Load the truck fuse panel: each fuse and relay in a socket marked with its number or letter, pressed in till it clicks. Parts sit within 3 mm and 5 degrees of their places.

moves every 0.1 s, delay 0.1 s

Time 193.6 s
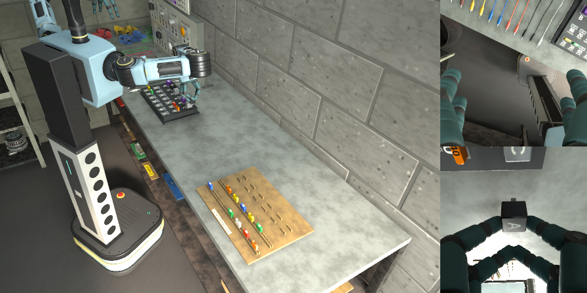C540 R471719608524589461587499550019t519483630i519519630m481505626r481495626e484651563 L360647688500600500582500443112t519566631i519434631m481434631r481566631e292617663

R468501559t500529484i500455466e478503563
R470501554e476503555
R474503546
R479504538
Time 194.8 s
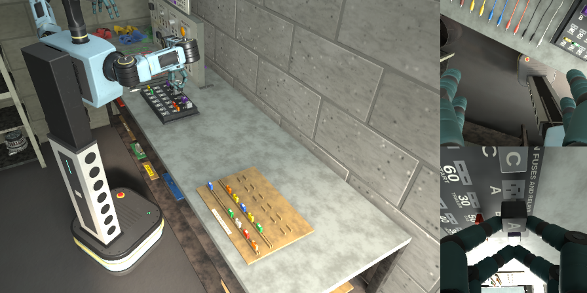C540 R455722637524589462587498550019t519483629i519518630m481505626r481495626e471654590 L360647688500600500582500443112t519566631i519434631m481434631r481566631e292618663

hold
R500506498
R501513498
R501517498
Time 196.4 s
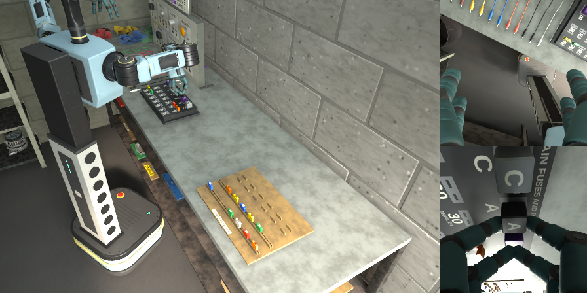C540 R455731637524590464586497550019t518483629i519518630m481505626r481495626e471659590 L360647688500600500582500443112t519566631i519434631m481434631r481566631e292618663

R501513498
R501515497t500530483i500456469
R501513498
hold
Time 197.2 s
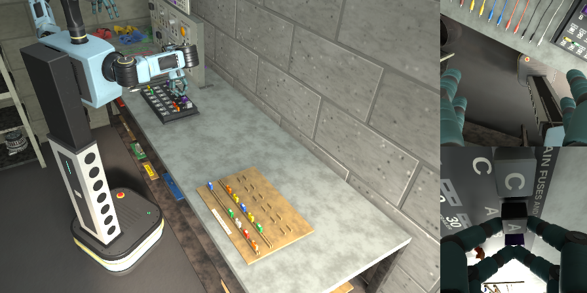C540 R455732637524590464586497550019t518483629i519519630m481505626r481495626e471660590 L360647688500600500582500443112t519566631i519434631m481434631r481566631e292618663

Re498497503
hold
hold
hold
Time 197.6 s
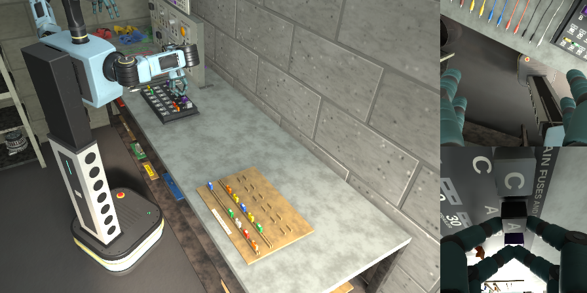C540 R455732637524590463586498550019t518483629i519519630m481505626r481495626e471659590 L360647688500600500582500443112t519566631i519434631m481434631r481566631e292618663

hold
Rt500516493i500474488m500483490r500517490
Rt499500500i500501500m500499500r500499500
Rt500498500i500502500m500502500r500498500
Rt500497500i500504500m500504500r500496500
Rt500497500i500504500m500504500r500497500
Ri500503500
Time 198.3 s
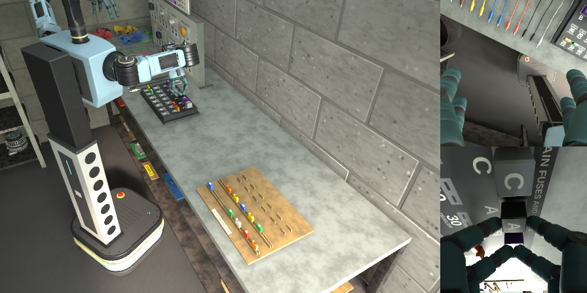C540 R455732637524590463586498550027t518479630i519522630m481508627r481492627e471659590 L360647688500600500582500443112t519566631i519434631m481434631r481566631e292617663

Rt500499500i500499500m500507501r500494501
Rt501499501i500500501m500511503r500490503
Rt501498501m500511503r500488503
Ri500501501m500509503r500490503
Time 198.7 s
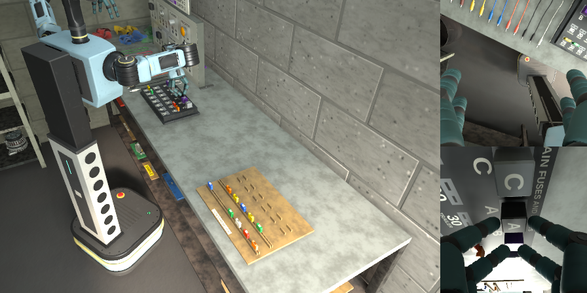C540 R455732637524590463586498550030t518478630i519523631m481516628r481484628e471659590 L360647688500600500582500443112t519566631i519434631m481434631r481566631e292617663

R500496499t500498501i500501500m500506502
R500489499m500504501r500496501
R503481494
R508475487
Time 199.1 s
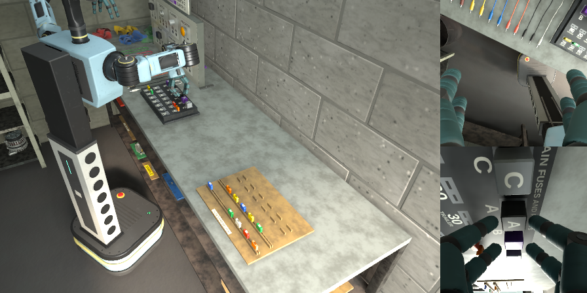C540 R455730637524590463586498550033t518475631i519524631m481523631r481477631e471657590 L360647688500600500582500443112t519566631i519434631m481434631r481566631e292617663

R516475475
R524480461e522485463
R531487449
R535493442499501500500m500501500
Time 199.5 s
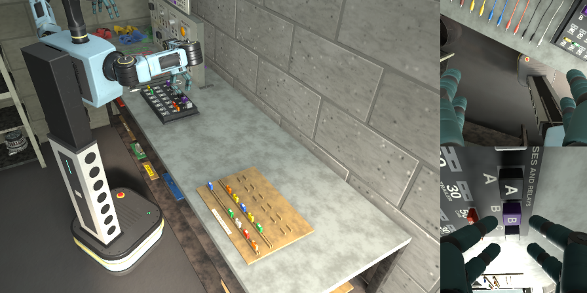C540 R461722629524590464586497551033t518475631i519524631m481524631r481476631e478652578 L360647688500600500582500443112t519566631i519434631m481434631r481566631e292617663

R536497438
R535499437
R534500437
R533501436
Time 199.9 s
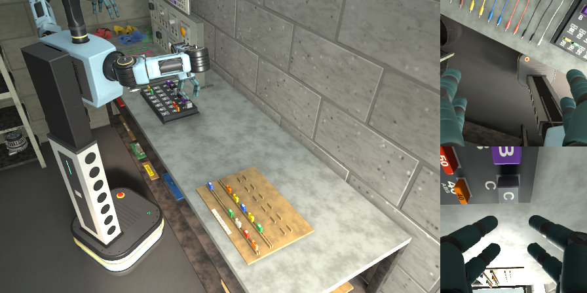C540 R473721609524590463587498550033t518475631i519524631m481525631r481476631e485652556 L360647688500600500582500443112t519566631i519434631m481434631r481566631e292617663

R532501435
R531501435
R530500434498500500500
R528500434
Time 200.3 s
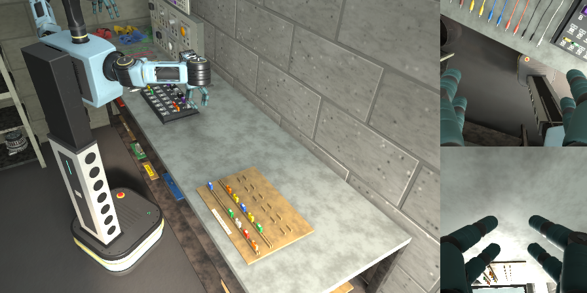C540 R484721588523590463587498550033t518475631i519524631m481525631r481476631e484655532 L360647688500600500582500443112t519566631i519434631m481434631r481566631e292617663

R527501433
R526501433
R525501432e461517440
R524500432e456518443
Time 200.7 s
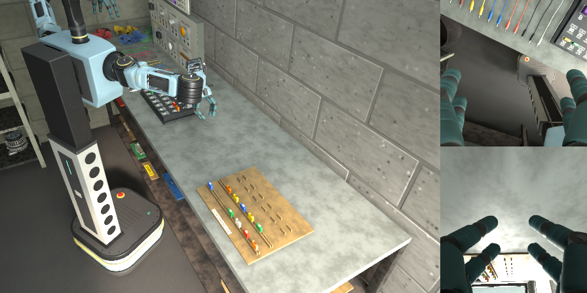C540 R494722566523590463587498550033t518475631i519524631m481525631r481476631e474660509 L360647687500600500582500443112t519566631i519434631m481434631r481566631e292617663

R523500431e453517450
R522500431e452513457
R521500430e452511464
R519500430
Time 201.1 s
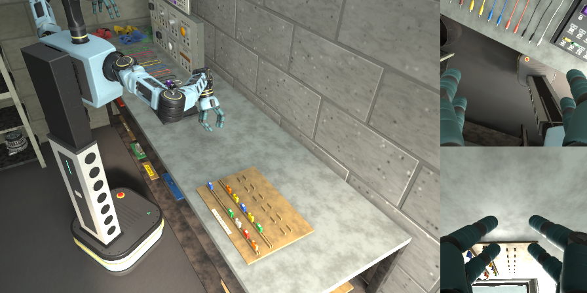C540 R502722544523590463587499550033t518475631i519525631m481525631r481476631e458665493 L360647687500600500582500443112t519566631i519434631m481434631r481566631e292617663

R518501429
R517501429498500500500
R516500429e462500483
R515500428e466500487
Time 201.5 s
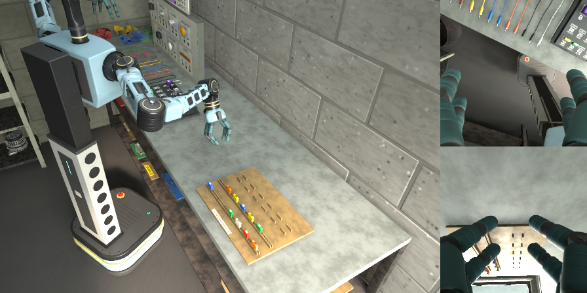C540 R508722521523590462587499550033t518475631i519525631m481525631r481476631e444666484 L360647687500600500582500443112t519566631i519434631m481434631r481566631e292617663

R514499428e468499489
R513500428e473498492
R511500428e477499494
R510500427
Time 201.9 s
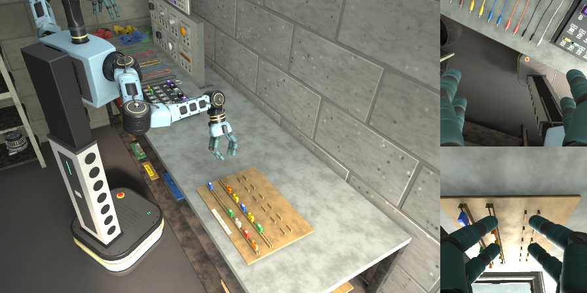C540 R514722498522590462587499550033t518475631i519525631m481525631r481476631e434666481 L360647687500600500582500443112t519566631i519434631m481434631r481566631e292617663

R509500427499501499500
R508499427
R506500428e495501499
R505500428
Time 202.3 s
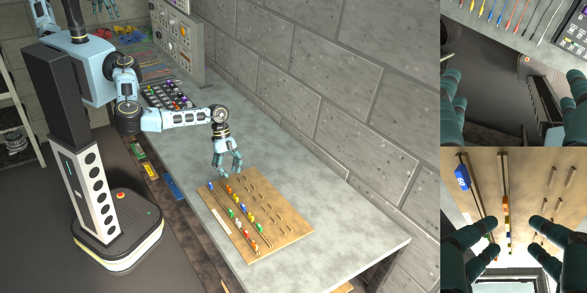C540 R517723474522590462587499549033t518475631i519525631m481525631r481476631e430665480 L360647687500600500582500443112t519566631i519434631m481434631r481566631e292617663

R504503432
R503506438
R502510448498500500500
R501515460
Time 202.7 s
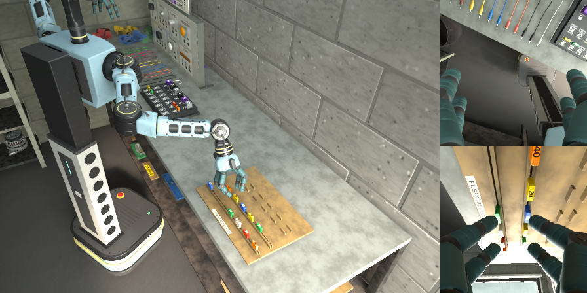C540 R519724452522590462587499549033t518475631i519525631m481525631r481476631e432666481 L360647687500600500582500443112t519566631i519434631m481434631r481566631e292617663

R500516472
R500515484
R500512492
hold
